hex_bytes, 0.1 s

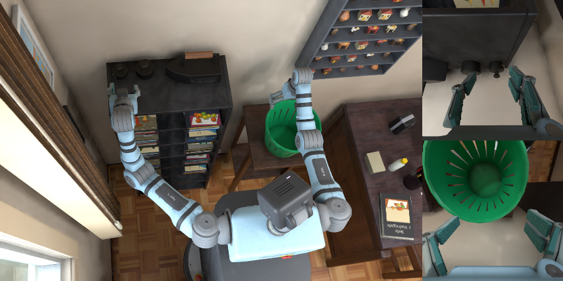R 453 1520 745, 0 100 0, -99 0 -13, 120. L -185 1267 648, -11 63 77, -99 -1 -13, 66. Camera 2647, 8 93 35, 100 -9 0

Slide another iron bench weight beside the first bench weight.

8008008008008008000008097FB7F5800800800737
